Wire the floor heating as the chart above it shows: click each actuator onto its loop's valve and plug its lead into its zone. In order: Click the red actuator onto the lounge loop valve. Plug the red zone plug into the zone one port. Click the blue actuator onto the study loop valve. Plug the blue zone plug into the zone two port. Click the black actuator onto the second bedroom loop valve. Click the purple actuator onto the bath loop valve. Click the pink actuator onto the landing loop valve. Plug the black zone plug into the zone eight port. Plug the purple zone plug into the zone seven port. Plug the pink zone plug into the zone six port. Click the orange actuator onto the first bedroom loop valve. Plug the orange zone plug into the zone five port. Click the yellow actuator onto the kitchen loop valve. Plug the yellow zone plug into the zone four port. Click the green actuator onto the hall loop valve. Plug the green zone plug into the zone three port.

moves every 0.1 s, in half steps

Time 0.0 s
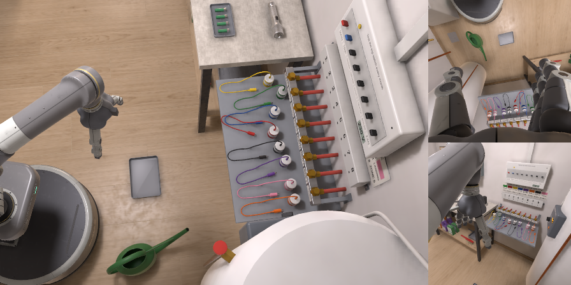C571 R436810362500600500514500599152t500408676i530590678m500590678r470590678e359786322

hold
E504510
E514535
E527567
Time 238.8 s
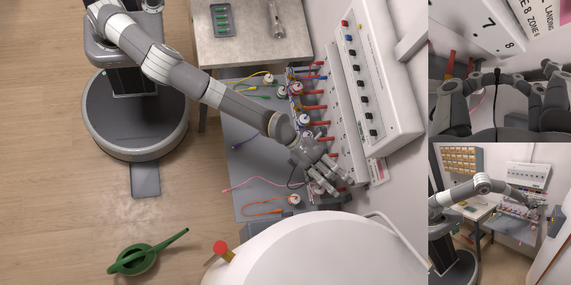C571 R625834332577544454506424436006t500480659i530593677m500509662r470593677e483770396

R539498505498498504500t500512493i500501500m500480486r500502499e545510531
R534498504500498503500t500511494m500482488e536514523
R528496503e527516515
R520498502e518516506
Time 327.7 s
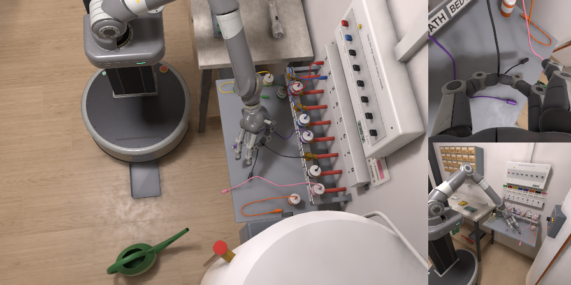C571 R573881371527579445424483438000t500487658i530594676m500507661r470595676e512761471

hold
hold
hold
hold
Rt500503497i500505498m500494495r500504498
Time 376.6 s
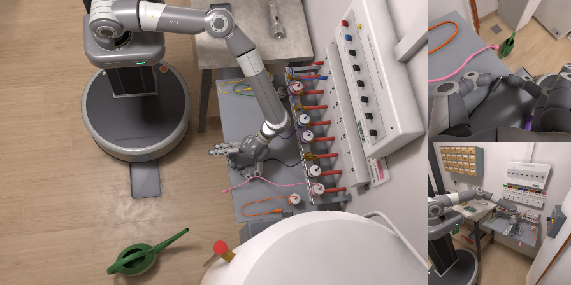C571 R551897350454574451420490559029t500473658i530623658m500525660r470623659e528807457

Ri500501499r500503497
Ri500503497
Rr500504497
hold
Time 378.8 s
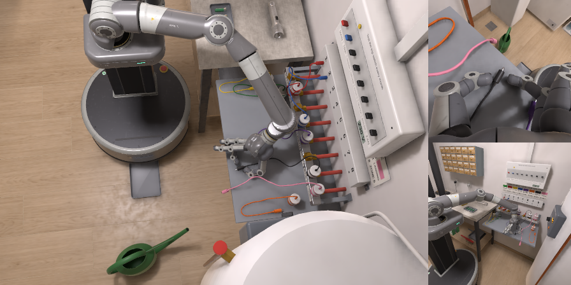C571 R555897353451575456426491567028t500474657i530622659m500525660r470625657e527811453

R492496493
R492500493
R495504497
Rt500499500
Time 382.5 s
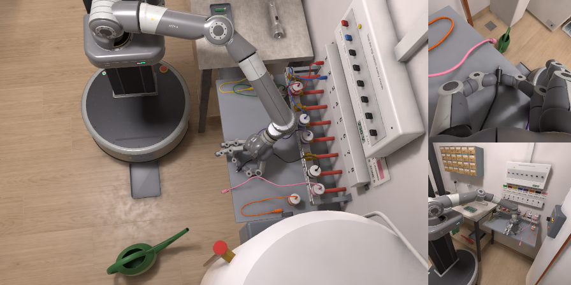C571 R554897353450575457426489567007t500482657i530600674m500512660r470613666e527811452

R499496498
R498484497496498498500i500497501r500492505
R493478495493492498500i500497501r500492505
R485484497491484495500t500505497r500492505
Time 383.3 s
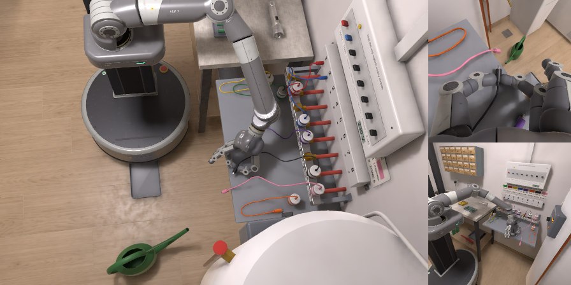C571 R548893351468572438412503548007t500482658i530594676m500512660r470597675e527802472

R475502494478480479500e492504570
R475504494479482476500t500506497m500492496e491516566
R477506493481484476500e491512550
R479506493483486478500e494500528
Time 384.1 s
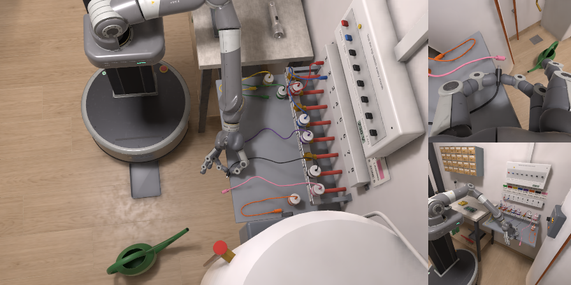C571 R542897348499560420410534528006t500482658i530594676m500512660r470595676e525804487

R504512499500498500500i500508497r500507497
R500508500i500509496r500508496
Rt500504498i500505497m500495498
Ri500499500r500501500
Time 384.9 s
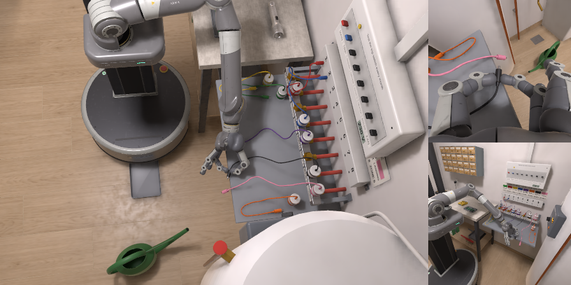C571 R543897348500560420410535527007t500482658i530597675m500511660r470598675e525804486

R502512499t500500499i500503498m500499500r500504498
R503514498t500498500m500502500
R502514499
R499512498
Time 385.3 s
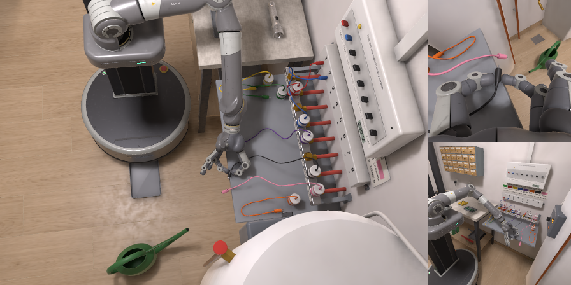C571 R544899348500560420410535527012t500478658i530600673m500513660r470601673e526806485

R497508500
hold
hold
Ri500524484m500495500r500523484
hold
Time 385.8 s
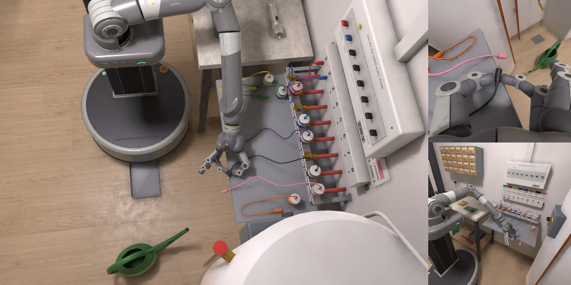C571 R543899348500560420410535527011t500478658i530614666m500512661r470614666e526806485

Rt500502500m500499499
Rt500505499i500503498m500497497r500503498
Rt500508497i500495504m500493495r500494505
Ri500492507m500492495
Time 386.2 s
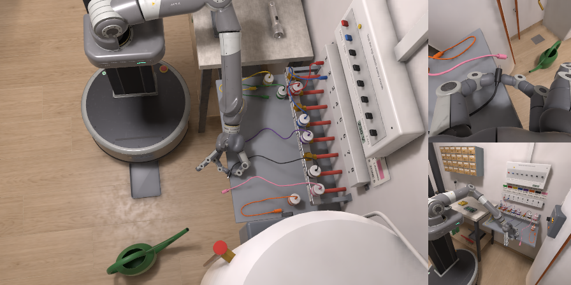C571 R543899347500560420410535526010t500479657i530619662m500512660r470619662e526806485

Ri500491507m500492495r500490508
Ri500493505r500494505
R494496502t500507498r500495503
R491478505i500495504r500497502
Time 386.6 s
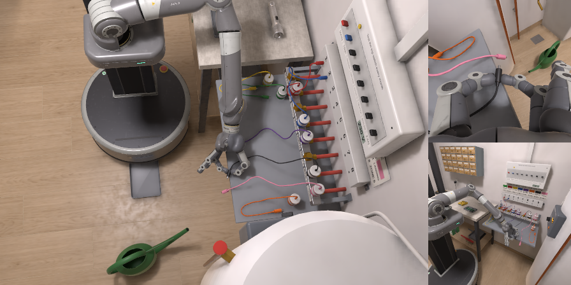C571 R543898348499560420410535527009t500480657i530610668m500512660r470609669e526805485

R503452508502490509500t500505498i500494504m500493496r500496502
R526430510503476520500t500503499i500497502m500495498r500495503
R541416511504466528500i500502499r500496502
R550412512504460530500m500494497r500496502
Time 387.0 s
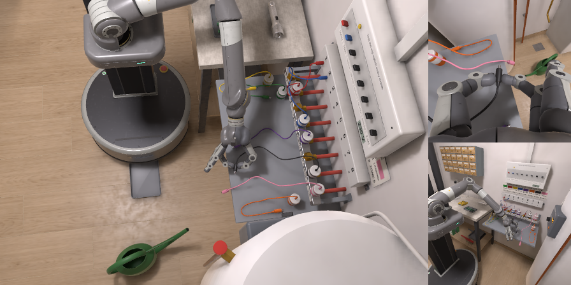C571 R549882350506563422402519508009t500480657i530607671m500513660r470604672e523789485

R555412508500456533500t500504498i500504497m500493496r500496502
R554414501497452535500i500501499m500492495r500495502
R552420495493448533500t500505498i500498501m500491495r500495502
R550426489491446530500t500506498i500496503m500490495r500495502
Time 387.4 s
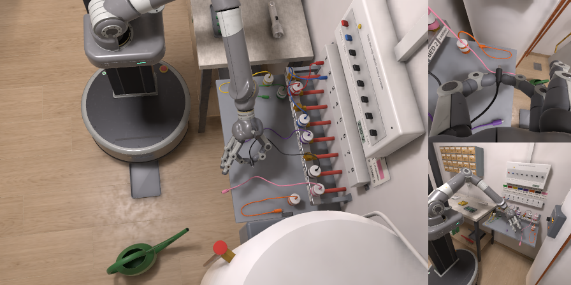C571 R561863350518563425405492470009t500481657i530608670m500513660r470598675e516770480

R549430484487444528500i500495503r500496502
R548434480484444525500i500497502
R545440480482444522500i500501499r500498501
R544442475479444522500i500500499
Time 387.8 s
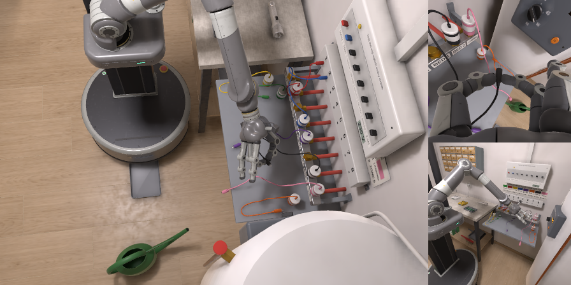C571 R571851346535560428426471440009t500481658i530604672m500513660r470595676e507753467

R547446476476444519500
R551450475474446515500i500496502
R555456472473446514500i500494503
R559462471469446512500e474492421
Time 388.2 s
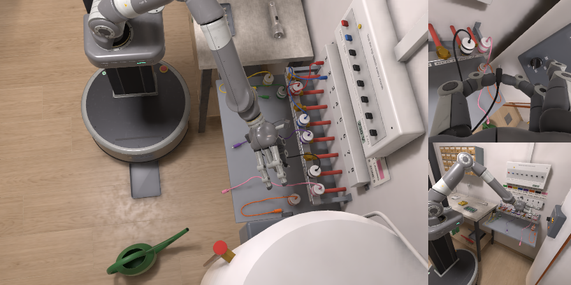C571 R585838340558551437466445424009t500481658i530600674m500513660r470595676e498745451

R564468468466446509500e490510429
R572480469467448506500i500496502
R579490471467454503500
R580496475469462499500
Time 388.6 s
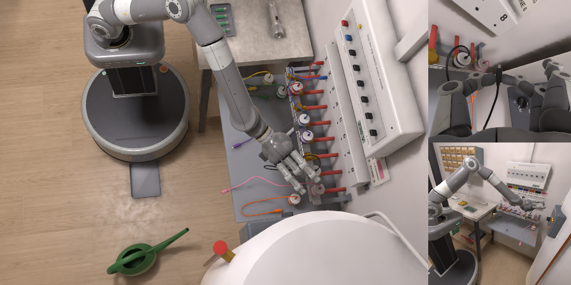C571 R602833333577539450496424435009t500481658i530596676m500513660r470595676e499750436

R578502487475470497500
R575506492482476496500
R568510495486484498500e531556478
R563512499490490497500e533554490
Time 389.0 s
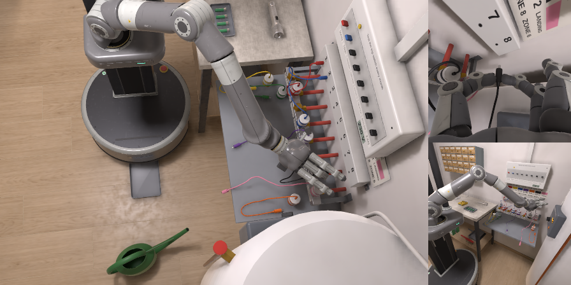C571 R618833332585532458506416447008t500481658i530595676m500513660r470595676e505762429

R557512504492492496500
R548512503493494498500
R532510502496498498500
R514504502t500503498i500499500m500493496r500499500
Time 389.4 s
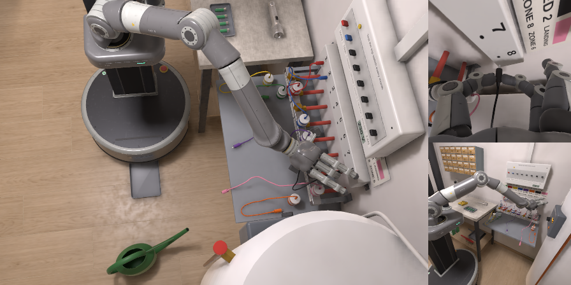C571 R627835332587529460507413451009t500481658i530595676m500513660r470595676e509770427

Rt500503499m500494497
Rt500502499i500502499m500495498r500502499
Ri500505498r500505498
R501502502i500506497r500506497
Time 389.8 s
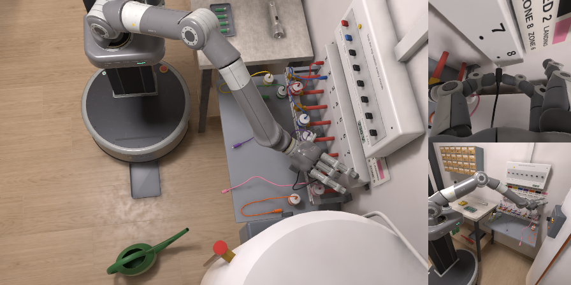C571 R627835332587529460506413450009t500481658i530597675m500513661r470597675e509771427

Ri500505497m500495497r500505498
hold
Ri500503498r500503499
R504500502t500505498i500503499m500490495r500503498
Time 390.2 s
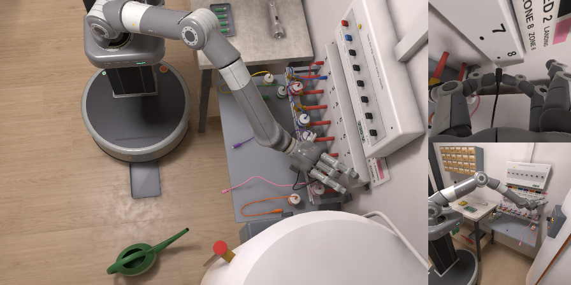C571 R628835332587529459506413450009t500481658i530602673m500513660r470602673e510771427

R511500501t500508496i500501500m500485492r500500499
R517500502t500509496i500496502m500485491r500497502
R518500504500500503500t500510495m500484491r500495503
R512498503i500494503m500485491r500494503
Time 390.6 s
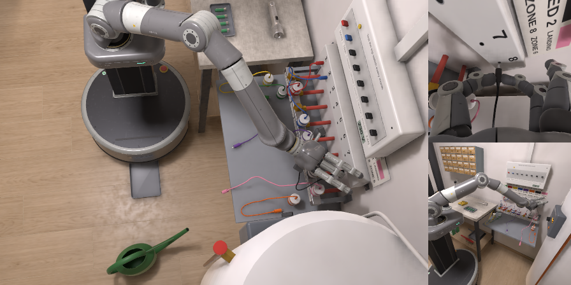C571 R631835333586530460507413450008t500481657i530599674m500512660r470599674e510773427

Ri500496502r500496502
Ri500496502r500497501
hold
hold
R500500500498504501500
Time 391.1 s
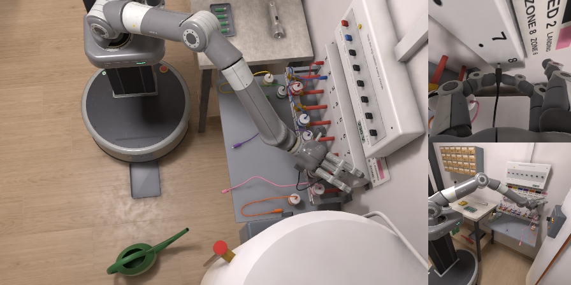C571 R631835333586530459507413450008t500481657i530595676m500512660r470595676e510773427

R503500500500506503500
R507502502500506503500
R508500501500506503500
R508500501
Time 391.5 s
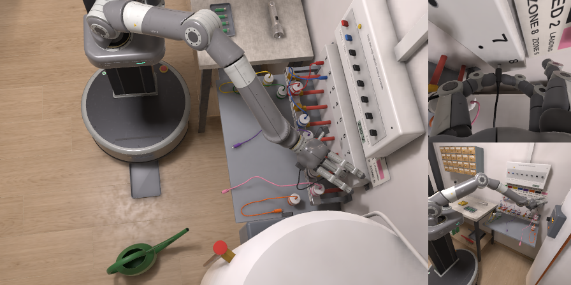C571 R632836333584532456507413450008t500481657i530595676m500512660r470595676e512774429

R508498501
R506500501
hold
Rt500511495m500481489
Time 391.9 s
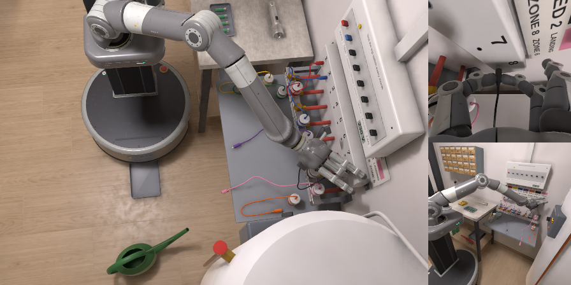C571 R634836332583532455507413450007t500481657i530595676m500512660r470595676e512775428

Rt500513493m500478486
Rt500515492m500476484
Rt500517491m500473482
R502498503t500519488m500469477
R508498507
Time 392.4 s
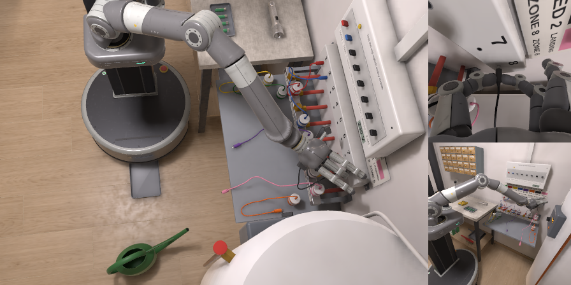C571 R634836333583532455507413450007t500482657i530595676m500512660r470595676e512775428

R514496512t500519489
R520496512
R524496511
R521496511
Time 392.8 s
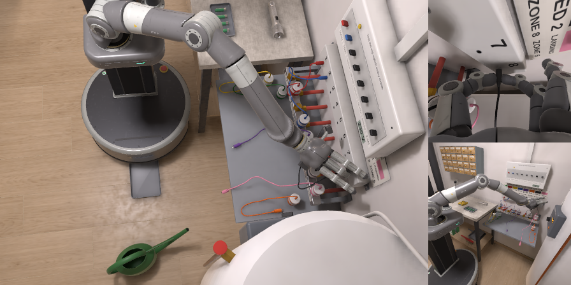C571 R635835333583533455507414450007t500482657i530595676m500513660r470595676e512776428

hold
R520496512
hold
hold
R520498515
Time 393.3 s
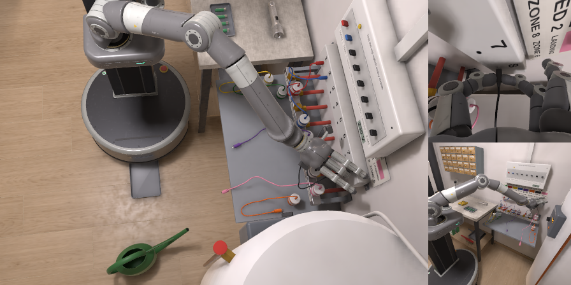C571 R635835333583533454507414450007t500482657i530595676m500513660r470595676e512776428

R520500515
hold
R517500512
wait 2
R519502511
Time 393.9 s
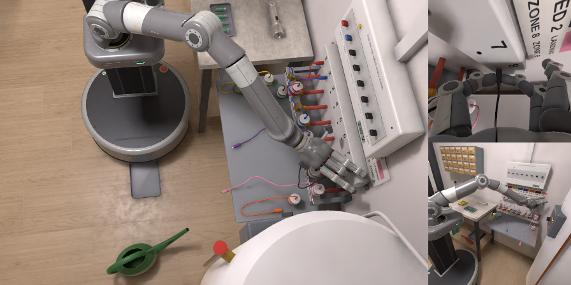C571 R635835333583532454506414450007t500482657i530595676m500513660r470595676e512776428

R520504510
hold
hold
hold
hold
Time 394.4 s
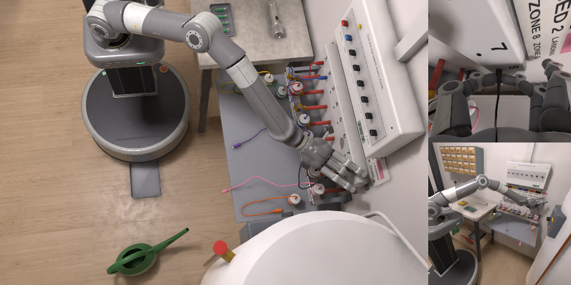C571 R636836333583532455506414450007t500483657i530595676m500513660r470595676e513776428

R508502507e505506506
R504502505
R500502500
R496502498
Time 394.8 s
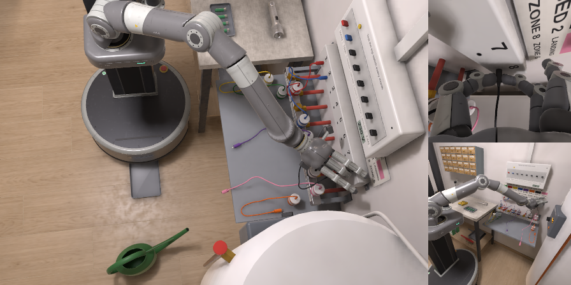C571 R636836333584532455506413450007t500483657i530595676m500513660r470595676e513777429

hold
R496502498
hold
hold
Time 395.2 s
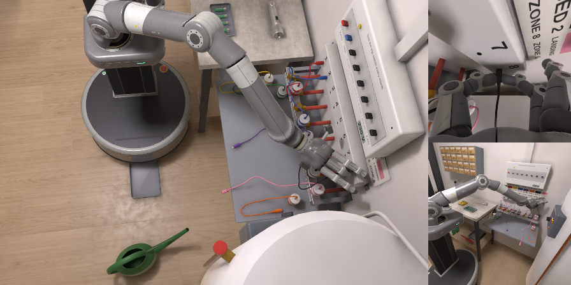C571 R636836333584532455507413450007t500483657i530595676m500513661r470595676e513776428

hold
R499502498t500510495m500482490
R502502499t500500499m500499500
R502500503t500498500m500501500
Rt500497500m500502500
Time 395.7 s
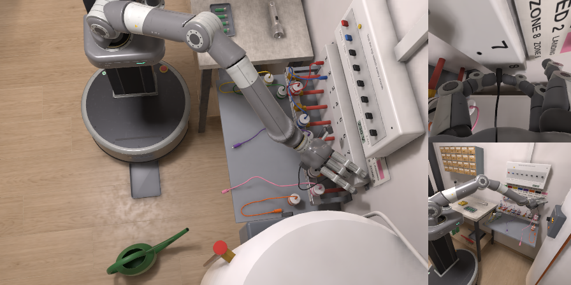C571 R635836333583532455507413450010t500481657i530595676m500514661r470595676e513776428

R503500500t500497500m500503500
R500500500t500492500i500508496m500509499r500508496
R487494506i500517491m500511499r500517491
R473488514t500496500i500517490m500507499r500517490
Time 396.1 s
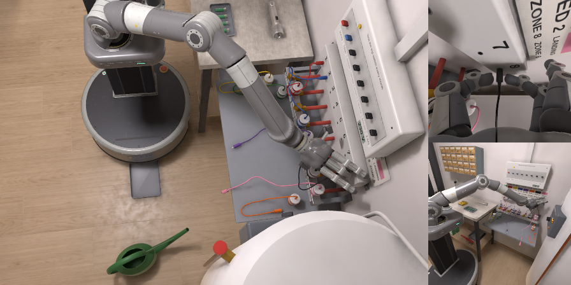C571 R635836333583532455507413450024t500475657i530603673m500522660r470603672e513775429

R462482523i500516489m500502500r500516489
R453482524i500514489r500514490
R444480526500504503500i500511492m500499500
R438478528500506503500i500507495r500506495e482444552
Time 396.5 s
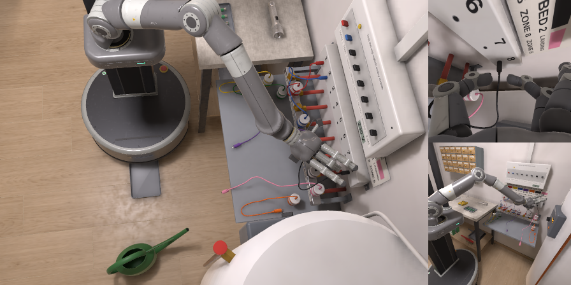C571 R624832338583532454506413451027t500474657i530621660m500524660r470622659e509764437

R438478531500506503500r500502498e481446550
R440480527501506504500r500502498e475450543
R450484521501504504500i500500499r500504496
R464488516500504503500
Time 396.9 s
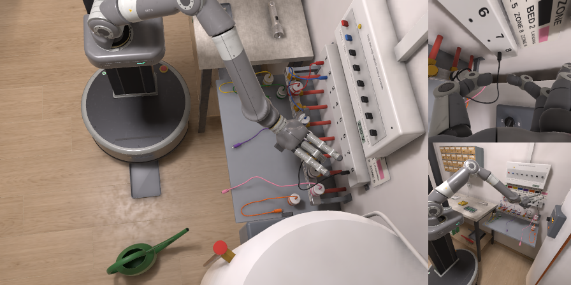C571 R613828344581534451506413450027t500474657i530623658m500524660r470622660e505754446

R482494506i500503497
Ri500503497r500504496
Ri500503497r500503497
Ri500503497
